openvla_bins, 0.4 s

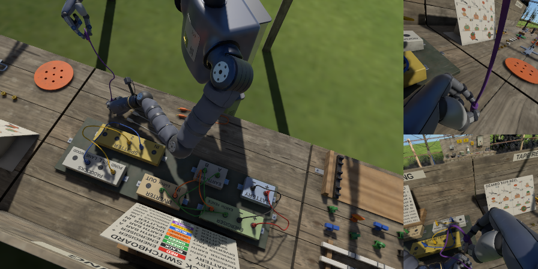R -425 -371 890, 37 79 48, -76 56 -34, 2, tips 15 36 124, 15 60 126, 7 45 62, -10 43 56, -22 42 51. L -441 -164 1195, -53 -28 80, 76 -57 30, 2, tips 15 -33 124, 19 -57 125, 6 -44 72, -10 -40 64, -21 -39 58. Base. Camera 1081, 9 -43 -90

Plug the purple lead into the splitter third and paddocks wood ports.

128 128 128 128 128 128 0 128 128 128 128 128 128 128 128 128 128 128 128 128 128 128 129 125 120 128 128 128 0 128 127 127 128 129 128 128 128 124 128 128 125 128 128 126 128 128 128
